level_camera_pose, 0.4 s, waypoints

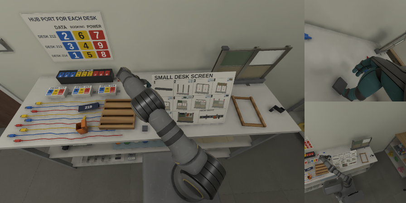R -57 631 556, 0 100 0, 86 0 51, 44, tips 13 11 104, 18 67 105, 3 68 105. Base. Camera 694, 0 81 59, 100 0 0
R486658389500600500586500551044t500500500i500500500m500500500 B500500500

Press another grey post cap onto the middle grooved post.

R486670389500600500585500553044
